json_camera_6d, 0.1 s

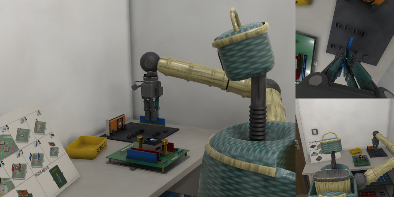R 17 75 2082, 3 97 23, 50 -22 84, 6. Base. Camera 642, -3 -97 -22
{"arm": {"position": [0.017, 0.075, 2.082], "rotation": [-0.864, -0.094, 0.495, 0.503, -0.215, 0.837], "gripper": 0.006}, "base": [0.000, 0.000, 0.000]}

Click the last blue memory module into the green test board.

{"arm": {"position": [0.028, 0.086, 2.023], "rotation": [-0.863, -0.087, 0.497, 0.504, -0.210, 0.838], "gripper": 0.000}, "base": [0.000, 0.000, 0.000]}
